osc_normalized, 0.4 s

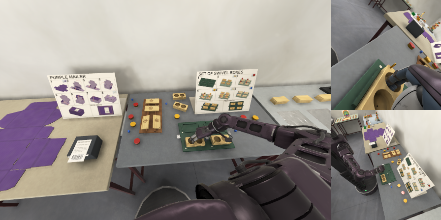R 332 -314 34, 2 0 -100, 24 97 1, 68, tips 13 -1 105, 19 79 106, 6 79 106, -8 35 53, -18 33 47. Base. Camera 123 -29 646, 62 -22 -75, -33 -94 0

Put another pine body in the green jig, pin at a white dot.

[0.008, -0.003, 0.116, 0.001, 0.000, -0.007, -0.67, 0.000, -0.006, 0.000, 0.000, 0.000, 0.000, 0.000, 0.000, 0.000, 0.000, -0.001, 0.008, -0.001, -0.002, 0.008, 0.000, 0.000, 0.000]
